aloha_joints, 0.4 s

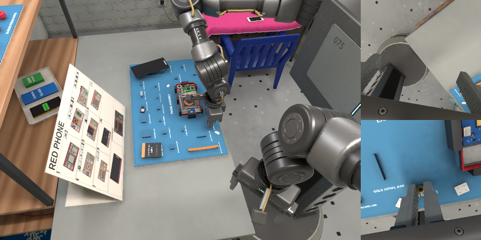R joints 88 27 -119 126 -66 -19 10, 372 -196 30, 0 0 -100, -7 -100 0, 10. L joints 124 27 -117 133 -62 16 -132, 402 189 245, 0 0 -100, 59 -81 0, 110. Torso joints 752. Base. Camera 623 349 836, -14 -58 -80, -97 23 0
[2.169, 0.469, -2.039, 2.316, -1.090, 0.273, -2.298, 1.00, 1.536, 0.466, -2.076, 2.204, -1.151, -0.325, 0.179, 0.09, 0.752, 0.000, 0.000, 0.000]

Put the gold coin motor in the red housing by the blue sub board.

[2.169, 0.467, -2.038, 2.315, -1.090, 0.274, -2.297, 1.00, 1.604, 0.526, -2.053, 2.219, -1.168, -0.250, 0.147, 0.06, 0.752, 0.000, 0.000, 0.000]
